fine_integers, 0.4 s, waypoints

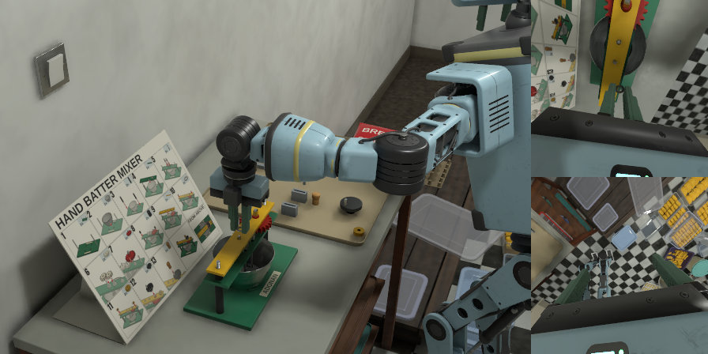R 383 -347 346, 0 0 -100, 0 -100 0, 110. L 214 733 199, 1 0 -100, -88 -47 -1, 14. Base. Camera -730 1453 1067, 65 -54 -53, -64 -77 1
38271,-34720,34601,-31403,2,-47,11000,21377,73338,19857,-26879,16204,-133,1447,0,0,0

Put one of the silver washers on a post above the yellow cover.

38269,-34707,34597,-31409,2,-41,11000,19472,80525,20318,-26924,16054,-59,1155,16,-2,-3
